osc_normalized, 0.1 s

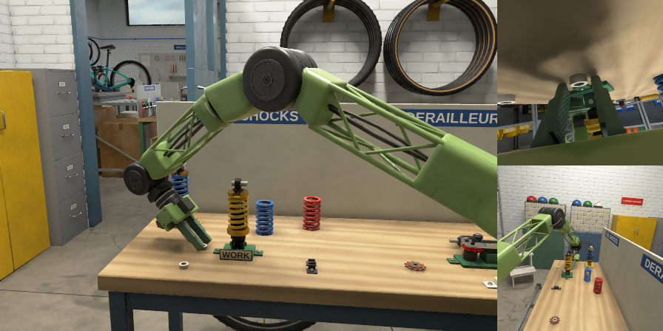R 874 216 10, -63 -32 -71, 45 -90 0, 30. Base. Camera 86 773 429, 73 -65 -21, -67 -75 0

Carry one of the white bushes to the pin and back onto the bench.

[0.000, 0.000, -0.003, 0.000, 0.000, 0.000, 0.42, 0.000, 0.000, 0.000]
